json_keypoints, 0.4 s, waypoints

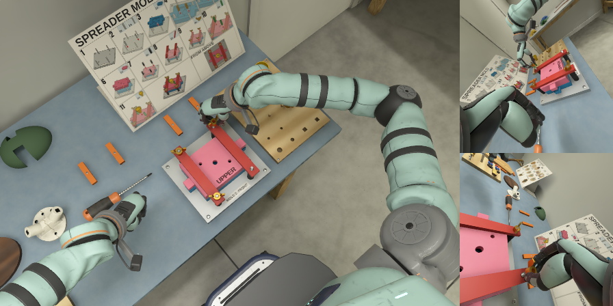R 522 -187 104, 1 1 -100, 75 67 2, 9, tips 14 29 104, 18 51 105, 3 49 105. L 434 87 144, 0 0 -100, -52 86 0, 0, tips 18 -37 68, 14 -40 105, 5 -37 62. Base. Camera 191 33 959, 27 -22 -94, -64 -77 0
{"right": {"points": [520.9, -188.8, 224.3, 511.4, -197.2, 104.1, 533.2, -177.7, 104.6], "thumb": [13.5, 28.5, 104.1], "index": [17.5, 51.4, 104.8], "middle": [3.1, 49.4, 105.3]}, "left": {"points": [434.8, 86.9, 264.0, 429.3, 95.4, 144.1, 439.6, 78.3, 144.0], "thumb": [17.9, -37.1, 67.7], "index": [14.4, -40.3, 104.6], "middle": [5.0, -36.6, 62.5]}, "base": [0.0, 0.0, 0.000]}

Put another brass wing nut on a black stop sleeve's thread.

{"right": {"points": [521.6, -185.7, 217.7, 516.4, -190.7, 97.5, 531.3, -177.3, 98.0], "thumb": [14.5, 38.6, 101.2], "index": [17.4, 44.5, 102.8], "middle": [3.6, 45.0, 103.4]}, "left": {"points": [433.4, 85.7, 264.5, 427.9, 94.4, 144.6, 438.3, 77.3, 144.5], "thumb": [18.1, -37.5, 67.2], "index": [14.1, -40.1, 104.7], "middle": [5.0, -36.6, 62.4]}, "base": [0.4, -0.1, 0.000]}
